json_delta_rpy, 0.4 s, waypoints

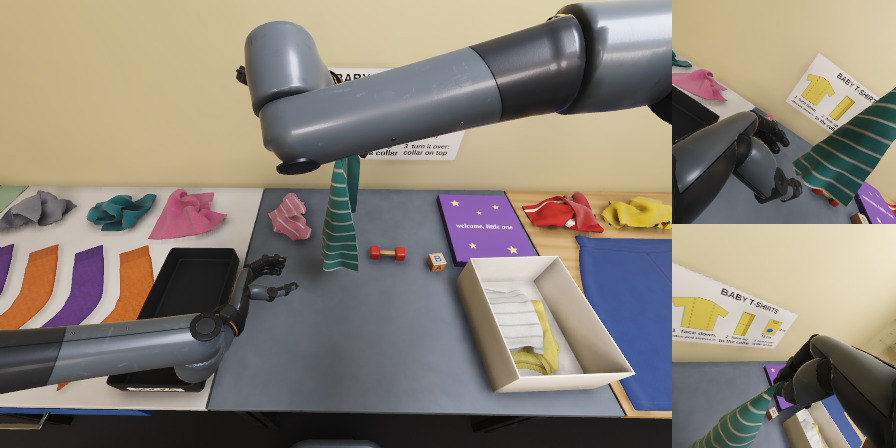R 558 -23 456, 22 -9 -97, 70 -68 22, 0, tips 17 43 123, 24 52 125, 6 50 125, -13 48 121. L 464 114 187, 46 -83 -33, -87 -49 2, 51, tips 17 -13 124, 27 -80 125, 6 -80 124, -16 -80 121. Base. Head 0 49. Camera 128 1 738, 66 0 -75, 0 -100 0

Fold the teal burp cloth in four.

{"right": {"position": {"x": 5.4, "y": 1.6, "z": 0.0}, "rotation": {"roll": 1.7, "pitch": 2.0, "yaw": -11.1}, "thumb": {"thumb_x": 4.9, "thumb_y": 30.7, "thumb_z": -16.0}, "index": {"index_x": -2.1, "index_y": -24.0, "index_z": -11.3}, "middle": {"middle_x": 0.0, "middle_y": -11.7, "middle_z": -6.2}, "ring": {"ring_x": -0.4, "ring_y": -0.1, "ring_z": 0.0}}, "left": {"position": {"x": -7.6, "y": -10.3, "z": -3.0}, "rotation": {"roll": -0.9, "pitch": -0.8, "yaw": 6.1}, "thumb": {"thumb_x": 0.0, "thumb_y": 0.8, "thumb_z": -0.5}, "index": {"index_x": -0.1, "index_y": -0.4, "index_z": -0.1}, "ring": {"ring_x": -0.4, "ring_y": 0.0, "ring_z": 0.0}}, "base": {"forward": -0.1, "left": 0.0, "turn_left": 0.0}, "head": {"pan": -0.1, "tilt": 0.0}}
